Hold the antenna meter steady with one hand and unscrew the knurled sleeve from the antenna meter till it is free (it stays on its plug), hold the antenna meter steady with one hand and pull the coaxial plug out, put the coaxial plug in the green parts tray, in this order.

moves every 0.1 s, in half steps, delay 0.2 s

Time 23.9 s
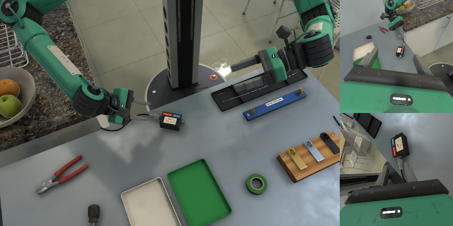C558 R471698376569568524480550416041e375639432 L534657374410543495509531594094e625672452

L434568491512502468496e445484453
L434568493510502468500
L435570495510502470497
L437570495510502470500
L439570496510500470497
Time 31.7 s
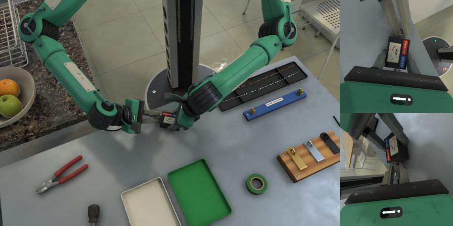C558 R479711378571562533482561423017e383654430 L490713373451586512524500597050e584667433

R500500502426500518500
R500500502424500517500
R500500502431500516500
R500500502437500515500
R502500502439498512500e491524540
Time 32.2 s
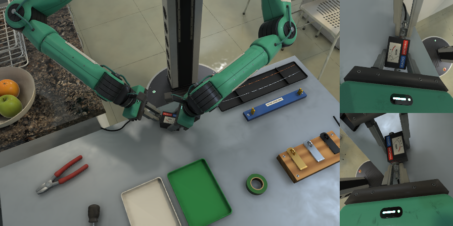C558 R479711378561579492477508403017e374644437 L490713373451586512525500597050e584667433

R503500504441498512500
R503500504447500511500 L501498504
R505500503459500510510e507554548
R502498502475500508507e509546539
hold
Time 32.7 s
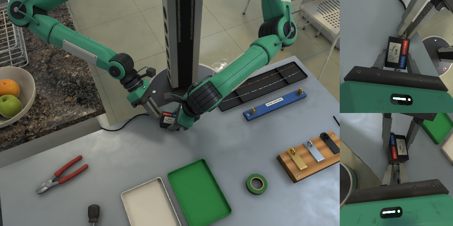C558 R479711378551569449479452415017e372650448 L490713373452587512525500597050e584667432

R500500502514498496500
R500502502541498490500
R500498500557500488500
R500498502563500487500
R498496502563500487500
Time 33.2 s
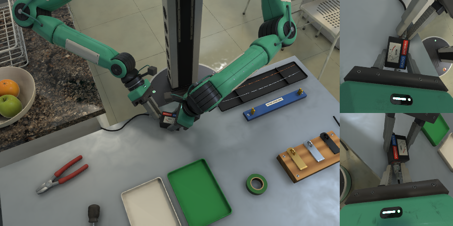C558 R480711378552570451480455413024e372651449 L490713373451586512524500597050e584667433

R498496502563500487500e521520477
R501498504578500483500e540558480
R503500506596500477500
R505492503584498478500
R505492503559498486476
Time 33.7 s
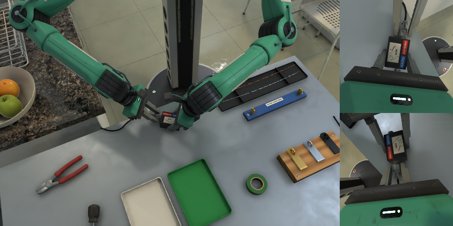C558 R479712378562578499477517404024e376651439 L490713373451586512524500597050e584667433

R503496504531500494500
hold
R501498504502500500500
R501498504498500500500
R502498502482500504500
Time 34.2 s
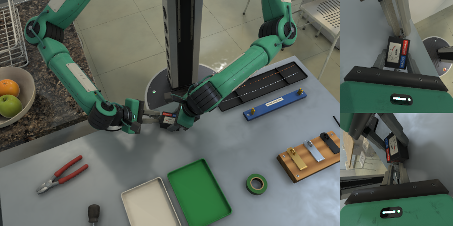C558 R479711378571562533482562423017e385659433 L490713373451586512524500597050e584667433

R502498502463500509500
R500500502441500514500
R501500504426500516500
R501500504422500517500
R500500502426500516500
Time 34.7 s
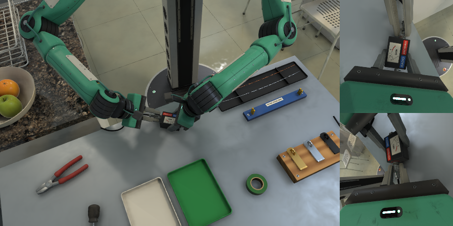C558 R479711378567573515479538410017e380654436 L490713373451586512524500597050e584667433

R500500502430500516500e483502539
R502500502433500515500e496540555
R503500504437500515500
R503498504449500513500
R502498502465498509510e513548549
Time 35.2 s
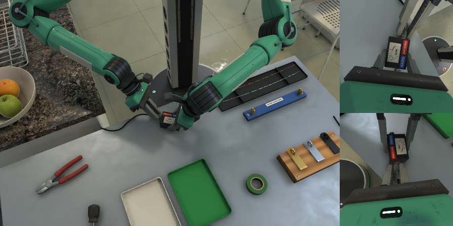C558 R479711378554575461478468408017e373652448 L490713373451586512525500597050e584667432

R502500502482498504507
hold
hold
R500500502508500499500
R500500502531500494500
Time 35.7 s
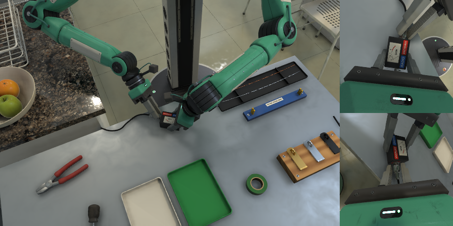C558 R480711378550564442481442421024e375661459 L490713373451586512524500597050e584667432

R500500502555500488500
R500498500567500487500
R500498500569500486500e511482450
R500496502569500484500e527528474
R501496504582500481500e545554472
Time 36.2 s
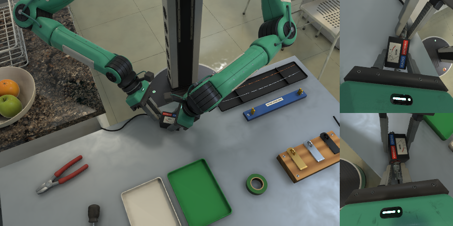C558 R479711378555576466478474406024e373652447 L490713373451586512524500597050e584667432

R501496506596500479500
R505492503584498480500
R505494503561498486500
R503496504531498492500
hold
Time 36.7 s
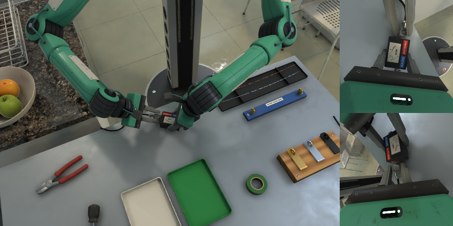C558 R479711378569569524480549415024e384662438 L490713373451586512524500597050e584667433

hold
hold
R500500502500502502476
hold
R502498502500500500500
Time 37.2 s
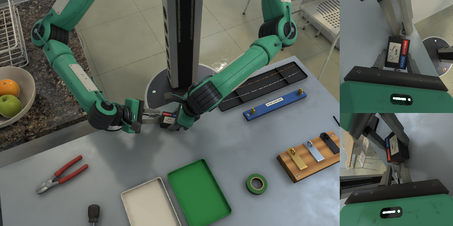C558 R479711378571562533483561423024e387664436 L490713373451586512524500597050e584667433

hold
R502498502498500500500
R502498502482500504500
R502498500463500507500
R502500502441500512500
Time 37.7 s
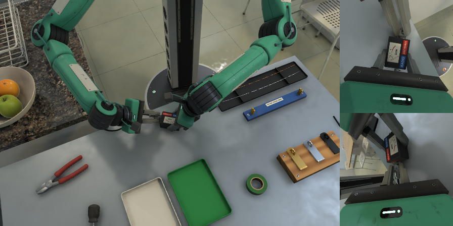C558 R479711378571563532482560422017e387664436 L490713373451586512524500597050e584667433

R500500502426500516500
R500500502420500519500
R500500502420500519500e468480543
R503500504422500517500e484512557
R505500503424500517500e506562586
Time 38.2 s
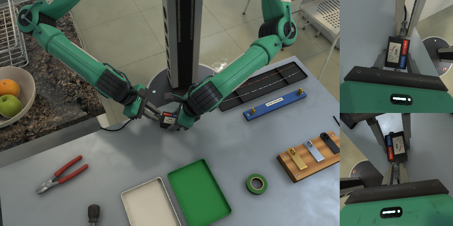C558 R479711378560579486477500403017e377656444 L490713373451586512524500597050e584667432

R503498504437500515500e523582594
R501498504455500510510
R502500502475500506507
R502500502490500503500
R500500500516500498500
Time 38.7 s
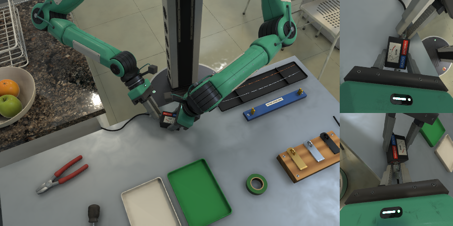C558 R480711378550565443481444419026e378667464 L490713374451587512525500597050e584667432

R500502502545500490500
R500500500565500485500
R498500500574498484500e507476430
R498496502578498483500e529512448
R503496504588498480500
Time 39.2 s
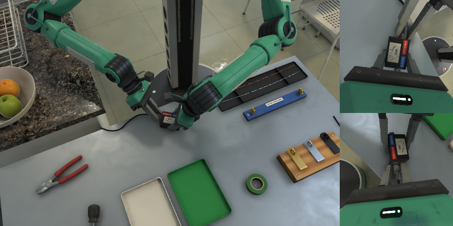C558 R479711378555576466477475406024e376662456 L490713373451586512524500597050e584667432

R502496502600498478500
R502494502588498480500
R503494504561498486476e551532461
R503496504533498493500
hold
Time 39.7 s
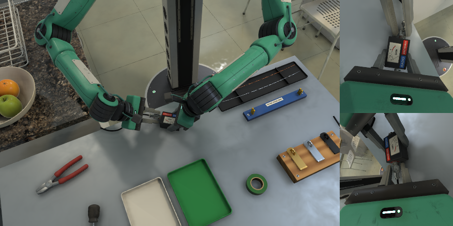C558 R479711377570566527481554418024e387668440 L490713373451586512524500597050e584667433

hold
hold
R500498502484500504500
R500498502463500509500
R501500504443502512500
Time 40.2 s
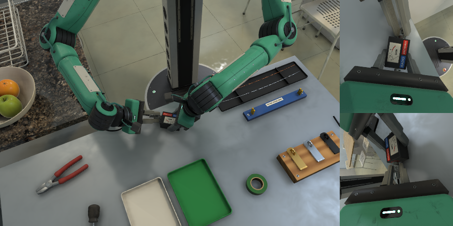C558 R479711378571562533483561422017e391670438 L490713373451586512524500597050e584667433

R501500504428502516500
R500500502420500519500
R500500502418500519500e465484553
R500502502418500517500
R501500504420500517500
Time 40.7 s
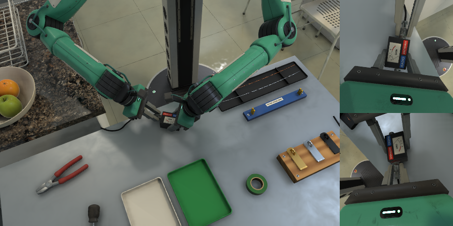C558 R479711378560579487477501403017e380663447 L490713373451586512524500597050e584667433

R503500504435500515500
R503498504455500510510
R502498502477500505507
hold
R500502502520500497500
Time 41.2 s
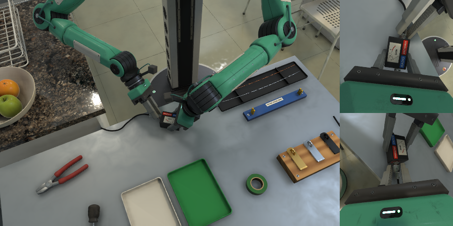C558 R479711378550565443481444420027e378669466 L490713373451586512525500597050e584667432

R500502502547498491500
R500500500567498485500
R500498500576500483500e513488434
R500496502582500483500e535524449
R503498504592498479500
